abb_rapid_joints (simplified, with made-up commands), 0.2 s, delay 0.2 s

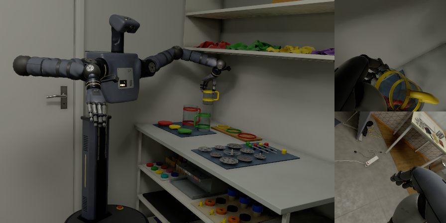R joints 69 101 -68 133 -120 73 -112, 399 -440 240, 0 0 -100, 87 -50 0, 96, tips 15 -12 123, 21 106 124, 4 106 125, -13 107 122, -28 104 102. L joints 12 109 -33 74 90 -105 137, 234 735 261, 0 0 -100, 96 -28 0, 67, tips 15 -9 125, 21 -91 125, 4 -92 125, -12 -87 122, -28 -89 109. Torso joints 720. Base. Camera 1471 -1411 565, -59 79 -19, 79 60 5
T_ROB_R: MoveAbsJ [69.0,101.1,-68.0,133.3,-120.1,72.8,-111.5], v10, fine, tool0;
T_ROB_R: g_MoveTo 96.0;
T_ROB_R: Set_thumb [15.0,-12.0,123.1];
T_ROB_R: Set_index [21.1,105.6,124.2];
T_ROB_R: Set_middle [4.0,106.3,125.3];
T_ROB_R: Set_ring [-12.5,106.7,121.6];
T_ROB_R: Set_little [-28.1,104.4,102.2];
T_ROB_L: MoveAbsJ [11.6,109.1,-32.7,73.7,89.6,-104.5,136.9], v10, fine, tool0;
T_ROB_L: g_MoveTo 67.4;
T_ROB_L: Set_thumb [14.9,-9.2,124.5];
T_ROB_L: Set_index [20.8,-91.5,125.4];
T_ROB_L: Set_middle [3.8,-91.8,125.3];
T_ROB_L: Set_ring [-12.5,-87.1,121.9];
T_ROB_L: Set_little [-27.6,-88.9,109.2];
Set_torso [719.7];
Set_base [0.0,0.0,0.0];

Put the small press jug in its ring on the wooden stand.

T_ROB_R: MoveAbsJ [69.0,101.2,-68.0,133.2,-120.1,72.6,-111.6], v10, fine, tool0;
T_ROB_L: MoveAbsJ [16.9,110.8,-42.0,78.8,81.0,-86.8,116.4], v200, fine, tool0;
T_ROB_L: g_MoveTo 52.8;
T_ROB_L: Set_thumb [15.9,-27.9,122.7];
T_ROB_L: Set_index [21.0,-79.9,125.8];
T_ROB_L: Set_middle [4.0,-85.4,124.3];
T_ROB_L: Set_ring [-12.5,-87.3,121.9];
T_ROB_L: Set_little [-27.6,-88.8,109.3];
